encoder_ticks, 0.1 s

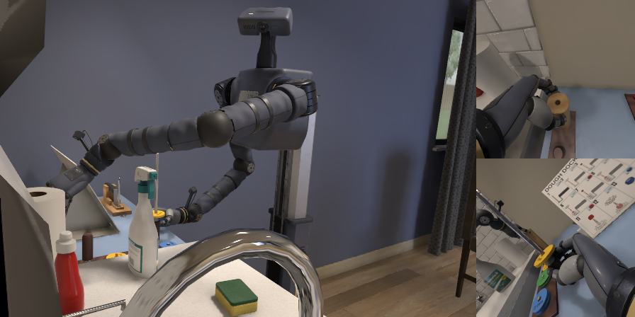R joints -23 7 -13 84 -13 35 95, 397 -89 71, 52 85 -3, 85 -51 16, 22, tips 15 28 124, 21 65 126, 6 66 126, -11 63 122, -28 61 109. L joints 74 17 -94 66 36 -56 112, 727 57 196, 25 -37 -90, -83 -56 0, 43, tips 15 -16 124, 24 -74 125, 6 -74 125, -10 -40 60, -21 -40 54. Torso joints 867. Base. Camera 788 1162 535, -48 -86 -17, -88 48 7
1784,2132,1905,3005,1897,2448,3128,22,15,28,124,21,65,126,6,66,126,-11,63,122,-28,61,109,2894,2239,982,2794,2460,1415,3322,43,15,-16,124,24,-74,125,6,-74,125,-10,-40,60,-21,-40,54,867,0,0,2048

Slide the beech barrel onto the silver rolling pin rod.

1784,2132,1905,2999,1896,2446,3128,7,14,58,112,20,46,119,6,59,124,-11,59,120,-28,61,109,2905,2244,990,2807,2470,1401,3313,28,16,-38,120,23,-63,123,5,-64,122,-10,-40,58,-21,-40,53,867,0,0,2048
